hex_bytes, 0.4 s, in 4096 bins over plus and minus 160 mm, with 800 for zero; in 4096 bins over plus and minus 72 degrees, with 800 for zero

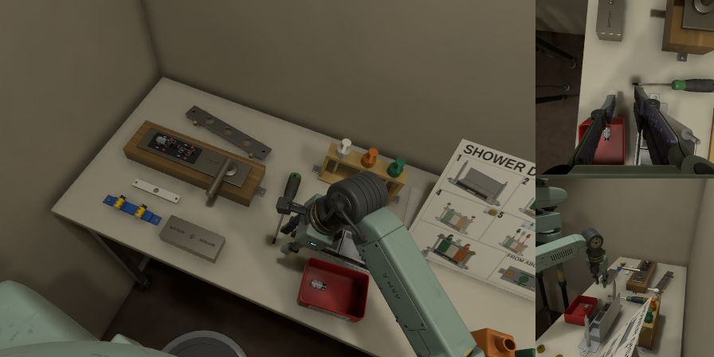R 97 687 268, -29 95 8, 29 0 96, 30. Base. Camera 797, 6 85 52, 100 -7 0

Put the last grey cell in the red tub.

CF2A4C8B47F4802830C0D800800800
